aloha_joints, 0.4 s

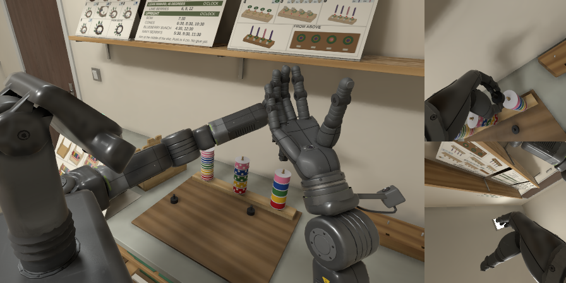R joints 53 14 -13 125 -95 21 -14, 368 -97 619, -7 7 99, 33 94 -4, 96, tips 15 -12 123, 21 106 124, 4 106 125, -13 107 122, -28 104 102. L joints 95 12 -61 42 43 -85 46, 712 184 264, 0 -3 -100, -92 -39 1, 23, tips 14 -26 124, 24 -64 125, 6 -64 125, -10 -43 56, -22 -42 51. Torso joints 303. Base. Camera 39 -307 692, 53 73 -43, 82 -58 2
[1.651, 0.208, -1.064, 0.727, 0.748, -1.481, 0.806, 0.24, 0.014, -0.026, 0.124, 0.024, -0.064, 0.125, 0.006, -0.064, 0.125, -0.010, -0.043, 0.056, -0.022, -0.042, 0.051, 0.920, 0.239, -0.219, 2.185, -1.655, 0.366, -0.236, 1.00, 0.015, -0.012, 0.123, 0.021, 0.106, 0.124, 0.004, 0.106, 0.125, -0.013, 0.107, 0.122, -0.028, 0.104, 0.102, 0.303, 0.000, 0.000, 0.000]

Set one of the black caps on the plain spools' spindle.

[1.662, 0.178, -1.061, 0.645, 0.747, -1.430, 0.758, 0.08, 0.016, -0.041, 0.120, 0.023, -0.056, 0.123, 0.006, -0.058, 0.123, -0.010, -0.043, 0.056, -0.021, -0.041, 0.051, 0.920, 0.240, -0.218, 2.185, -1.654, 0.367, -0.235, 1.00, 0.015, -0.012, 0.123, 0.021, 0.106, 0.124, 0.004, 0.106, 0.125, -0.013, 0.107, 0.122, -0.028, 0.104, 0.102, 0.303, 0.000, 0.000, 0.000]
